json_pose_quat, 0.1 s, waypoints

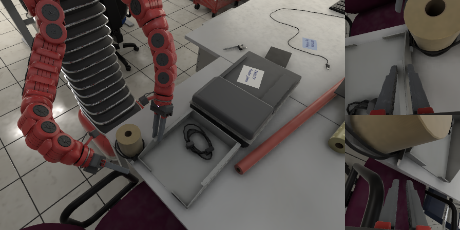R 669 -273 22, 51 51 -69, 72 19 67, 13. L 663 -106 64, 27 -45 -85, -96 -4 -29, 19. Camera 981 -352 730, -42 43 -80, 69 72 2
{"right": {"position": [0.669, -0.273, 0.022], "rotation": [0.078, 0.510, 0.766, 0.383], "gripper": 0.013}, "left": {"position": [0.663, -0.106, 0.064], "rotation": [0.061, 0.668, -0.692, 0.268], "gripper": 0.019}}

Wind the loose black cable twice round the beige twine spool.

{"right": {"position": [0.669, -0.273, 0.021], "rotation": [0.080, 0.516, 0.763, 0.381]}, "left": {"position": [0.664, -0.106, 0.063], "rotation": [0.060, 0.663, -0.697, 0.267], "gripper": 0.034}}
